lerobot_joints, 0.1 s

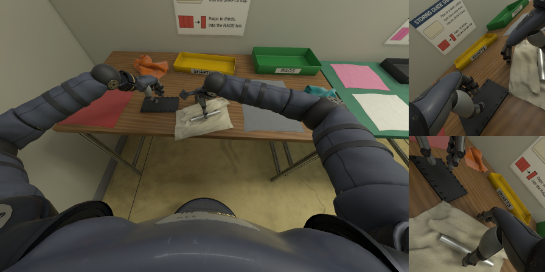R joints 74 17 -84 92 46 -69 55, 572 42 876, -2 -1 -100, 92 40 -2, 96, tips 15 -12 123, 21 102 125, 4 106 125, -13 107 121, -28 105 102. L joints 60 61 -62 108 63 -51 26, 579 234 925, 11 -14 -98, -92 37 -15, 25, tips 15 -27 124, 21 -67 125, 4 -66 125, -12 -67 122, -28 -69 109. Torso joints 655. Base. Head 3 58. Camera 119 4 1351, 53 3 -85, 5 -100 0
{"right_j1.pos": 74.2, "right_j2.pos": 17.2, "right_j3.pos": -83.9, "right_j4.pos": 91.8, "right_j5.pos": 46.4, "right_j6.pos": -69.5, "right_j7.pos": 54.7, "right_grip.pos": 100, "right_thumb_x.pos": 14.6, "right_thumb_y.pos": -11.7, "right_thumb_z.pos": 122.7, "right_index_x.pos": 20.9, "right_index_y.pos": 102.0, "right_index_z.pos": 125.4, "right_middle_x.pos": 3.7, "right_middle_y.pos": 105.9, "right_middle_z.pos": 125.0, "right_ring_x.pos": -12.6, "right_ring_y.pos": 106.8, "right_ring_z.pos": 121.3, "right_little_x.pos": -28.1, "right_little_y.pos": 104.5, "right_little_z.pos": 102.1, "left_j1.pos": 59.6, "left_j2.pos": 61.3, "left_j3.pos": -61.6, "left_j4.pos": 107.7, "left_j5.pos": 63.1, "left_j6.pos": -51.0, "left_j7.pos": 26.0, "left_grip.pos": 26, "left_thumb_x.pos": 14.8, "left_thumb_y.pos": -26.7, "left_thumb_z.pos": 124.1, "left_index_x.pos": 21.0, "left_index_y.pos": -66.8, "left_index_z.pos": 125.2, "left_middle_x.pos": 4.1, "left_middle_y.pos": -66.3, "left_middle_z.pos": 125.0, "left_ring_x.pos": -12.4, "left_ring_y.pos": -67.1, "left_ring_z.pos": 121.7, "left_little_x.pos": -27.8, "left_little_y.pos": -69.4, "left_little_z.pos": 109.2, "t1.pos": 654.5, "forward.pos": 0.0, "left.pos": 0.0, "turn_left.pos": 0.0, "pan.pos": 3.0, "tilt.pos": 58.1}

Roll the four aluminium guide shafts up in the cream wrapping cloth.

{"right_j1.pos": 73.4, "right_j2.pos": 17.2, "right_j3.pos": -84.2, "right_j4.pos": 91.7, "right_j5.pos": 45.4, "right_j6.pos": -68.9, "right_j7.pos": 55.0, "right_grip.pos": 100, "right_thumb_x.pos": 14.6, "right_thumb_y.pos": -11.5, "right_thumb_z.pos": 123.1, "right_index_x.pos": 21.1, "right_index_y.pos": 105.7, "right_index_z.pos": 124.2, "right_middle_x.pos": 3.8, "right_middle_y.pos": 106.0, "right_middle_z.pos": 124.9, "right_ring_x.pos": -12.5, "right_ring_y.pos": 107.0, "right_ring_z.pos": 121.3, "right_little_x.pos": -28.3, "right_little_y.pos": 104.2, "right_little_z.pos": 102.2, "left_j1.pos": 59.6, "left_j2.pos": 61.4, "left_j3.pos": -61.6, "left_j4.pos": 107.8, "left_j5.pos": 63.0, "left_j6.pos": -51.0, "left_j7.pos": 26.0, "left_grip.pos": 26, "left_thumb_x.pos": 14.9, "left_thumb_y.pos": -26.4, "left_thumb_z.pos": 124.1, "left_index_x.pos": 21.0, "left_index_y.pos": -66.8, "left_index_z.pos": 125.2, "left_middle_x.pos": 4.1, "left_middle_y.pos": -66.4, "left_middle_z.pos": 125.0, "left_ring_x.pos": -12.4, "left_ring_y.pos": -67.2, "left_ring_z.pos": 121.7, "left_little_x.pos": -27.8, "left_little_y.pos": -69.6, "left_little_z.pos": 109.2, "t1.pos": 654.6, "forward.pos": 0.0, "left.pos": 0.0, "turn_left.pos": 0.0, "pan.pos": 3.0, "tilt.pos": 58.0}
